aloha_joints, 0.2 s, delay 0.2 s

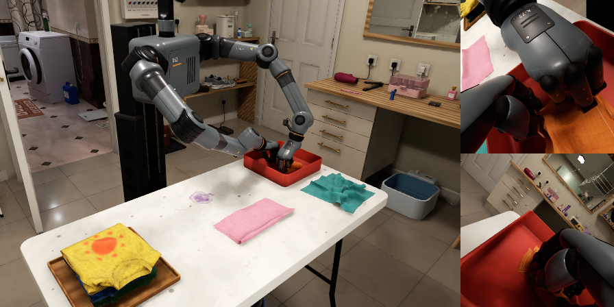R joints 54 26 -95 86 -1 -16 60, 474 167 31, 19 24 -95, 31 90 29, 0, tips 17 44 121, 25 59 124, 6 56 123, -13 42 58. L joints 82 39 -125 63 -30 47 76, 551 141 32, 7 28 -96, 35 89 29, 0, tips 18 -44 120, 25 -60 124, 6 -59 123, -14 -43 56. Torso joints 670. Base. Camera 886 -1198 735, -37 82 -43, 90 43 4
[1.436, 0.685, -2.188, 1.097, -0.526, 0.829, 1.318, 0.00, 0.018, -0.044, 0.120, 0.025, -0.060, 0.124, 0.006, -0.059, 0.123, -0.014, -0.043, 0.056, 0.934, 0.448, -1.655, 1.500, -0.026, -0.282, 1.048, 0.00, 0.017, 0.044, 0.121, 0.025, 0.059, 0.124, 0.006, 0.056, 0.123, -0.013, 0.042, 0.058, 0.670, 0.000, 0.000, 0.000]

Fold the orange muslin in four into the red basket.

[1.426, 0.692, -2.172, 1.095, -0.514, 0.839, 1.299, 0.14, 0.017, -0.030, 0.123, 0.025, -0.063, 0.124, 0.006, -0.063, 0.124, -0.013, -0.042, 0.064, 0.994, 0.450, -1.704, 1.512, 0.008, -0.293, 1.086, 0.17, 0.016, 0.031, 0.124, 0.025, 0.063, 0.125, 0.006, 0.063, 0.125, -0.013, 0.041, 0.067, 0.669, 0.000, 0.000, 0.000]
